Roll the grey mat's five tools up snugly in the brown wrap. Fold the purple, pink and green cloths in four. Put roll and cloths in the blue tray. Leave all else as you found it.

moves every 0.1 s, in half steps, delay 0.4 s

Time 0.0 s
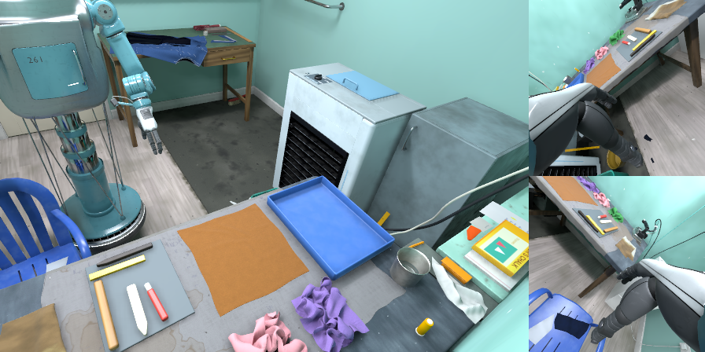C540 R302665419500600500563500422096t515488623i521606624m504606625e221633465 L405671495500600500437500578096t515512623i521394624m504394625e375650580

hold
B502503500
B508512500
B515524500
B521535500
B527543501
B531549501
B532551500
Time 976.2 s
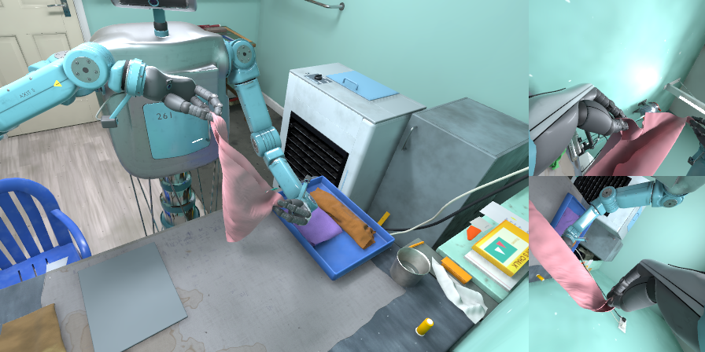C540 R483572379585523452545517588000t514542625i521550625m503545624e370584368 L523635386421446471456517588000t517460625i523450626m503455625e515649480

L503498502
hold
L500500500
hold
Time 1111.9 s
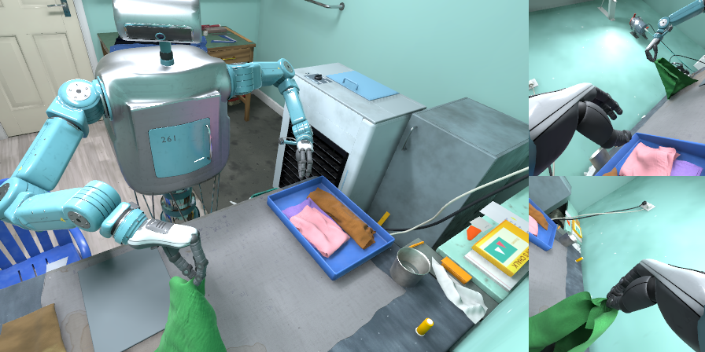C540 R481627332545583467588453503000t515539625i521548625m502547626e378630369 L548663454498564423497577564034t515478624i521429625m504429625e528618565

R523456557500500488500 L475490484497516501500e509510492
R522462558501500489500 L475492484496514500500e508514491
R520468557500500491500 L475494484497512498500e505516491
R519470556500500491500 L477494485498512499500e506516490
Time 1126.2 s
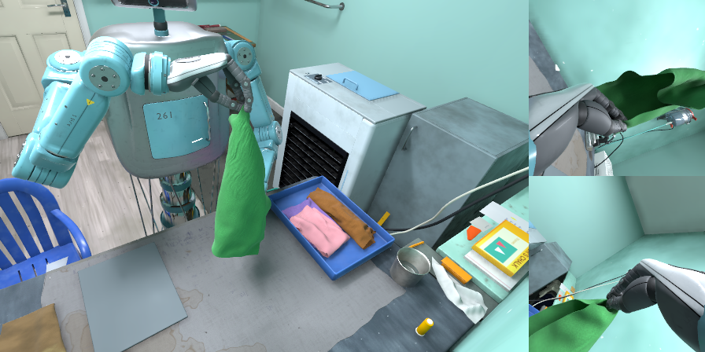C540 R496563377572569501565432534000t514538625i521547625m502547626e400600370 L494638382433453443438493578000t513460625i522452625m506452626e519652498

R483506486504506500500 L528480516501498466500
R485506487504506500500 L525478516502498464500
R484508488504506497500 L523476515502498464500
R482510487504506497500 L523476513501498466500
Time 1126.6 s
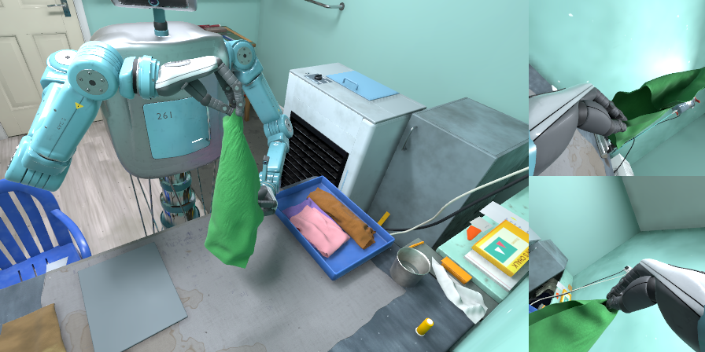C540 R493564375573569500566431529000t514538625i521547625m502547626e397602370 L500636385425471441437508577000t513460625i522452625m506452626e528647502

R481510485505506498500 L521476512499498465500
R481510485504506500500 L519474511499498465500
R483510486503508499500 L519474511501496466500
R482510487504508497500 L517472510501496466500
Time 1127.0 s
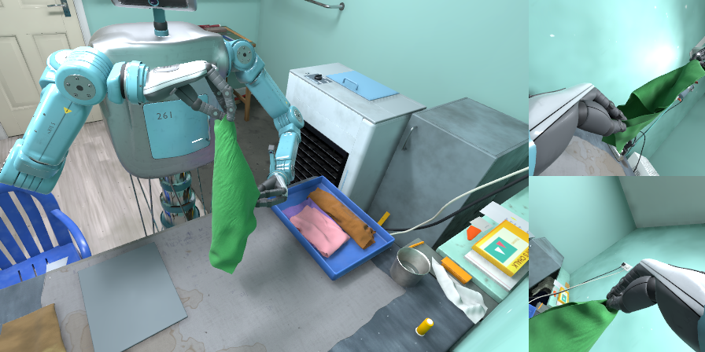C540 R490565372573568499566430525000t514538625i521547625m502547626e393604370 L505633388421489440439522576000t513460625i522452625m506452626e537640506

R480510486505506498500 L515474511502498464500
R481510485505506498500 L514472508502498464500
R481512485505506498500 L515470506501498466500
R479514484505508498500 L513468505501498466500
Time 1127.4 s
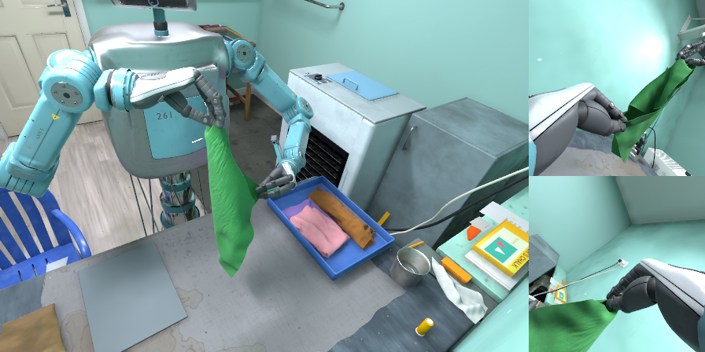C540 R485568369574567497567428519000t514538625i521547625m502547626e388607370 L510628391423512438446538575000t512460625i522453625m506451626e545632509

R478516483505508498500 L514464503501498466500
R476518482504508500500 L515460502499500465500
R474522481504506500500 L516456500499500465500
R475524479505506498500 L514454499500500463500
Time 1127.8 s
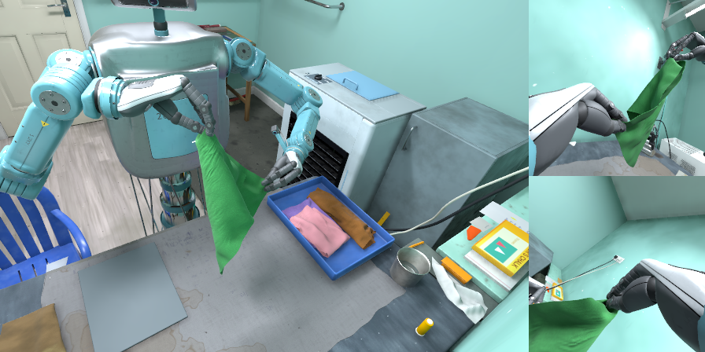C540 R482570366574567496566427514000t515538625i521547625m502547626e383610371 L513623392428529437454549574000t512460625i522453625m506451626e552621511

R474524481504508497500 L514452496502498464500
R474526481505508498500 L514450496501498466500
R476526482505508498500 L515448494499498465500
R478528483505508498500 L515448494499498465500
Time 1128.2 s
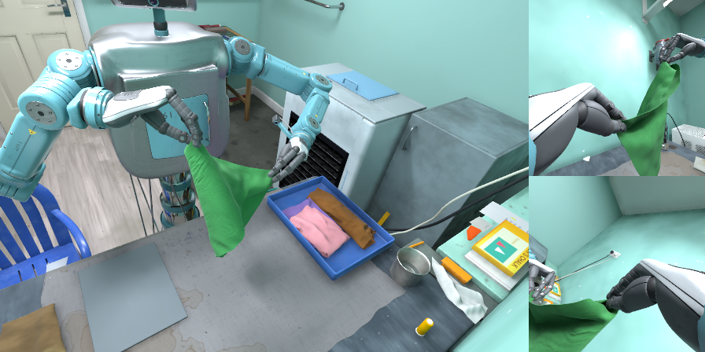C540 R476574362575566494567426507000t515538625i521547625m502547626e378613373 L517615393440548436470560574000t512460625i522453624m506451626e558608511

R481524485505508498500t503528488 L513450493501498466500
R490516490 L507468495501498478500
hold
L500498500
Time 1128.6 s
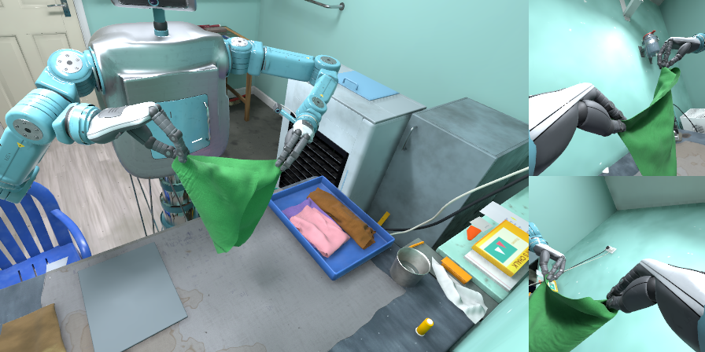C540 R471579358575566492566425501000t515538625i521547625m502547626e371617375 L520607392453560435483565574000t512460625i521454624m506451626e561590509

R500500500
hold
hold
hold
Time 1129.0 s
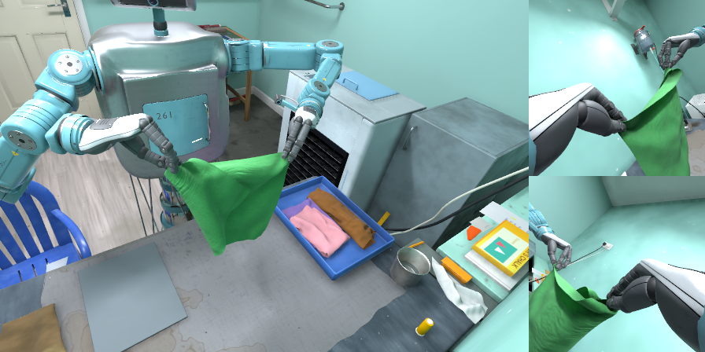C540 R468583356575565491565424496000t515538625i521547625m502547626e368619377 L523599391467568435495567574000t512460625i521454624m506451626e561579508

R496510495501504498500 L503480495501498487500
R491522492504508497500 L505460491501494473500e490428490
R489526491505508498500e477512512 L503450490504492465500e485416489
R491524492505508498500 L501452489504490465500e482422487
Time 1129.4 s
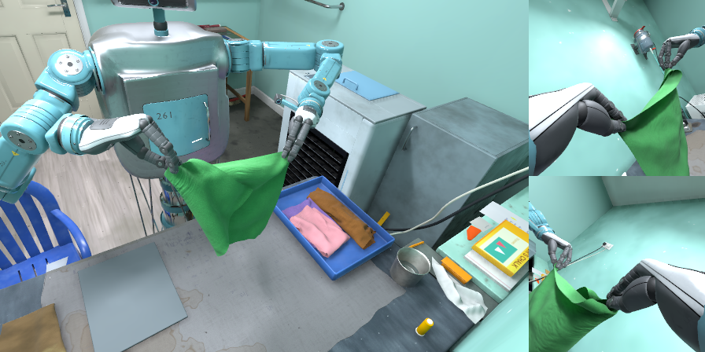C540 R468583356575565491565424496000t515538625i521547625m502547626e368619377 L523599391467568435495568574000t512460625i521454624m506451626e561579508

R497524494504510497500 L499454486504490465500
R498526495505510496500 L495456484503488467500
R497526494505510496500 L491456479504488468500
R496526495505510496500 L487456479505488466500
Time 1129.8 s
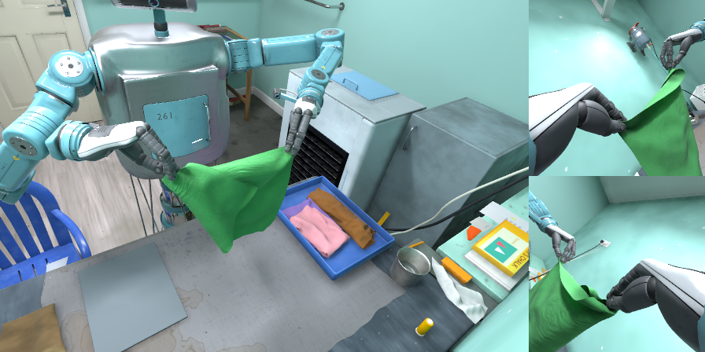C540 R467586354576564489564424492000t515538625i521547625m502547626e365621379 L524592390480573435503567574000t512460625i521454624m506451626e559568507

R497524496506510494500 L486454476504486465500
R497524496506510494500 L483456477503486467500
R499524497505510496500 L482458474504484468500
R499524497503512495500 L479460472504484468500e453448457
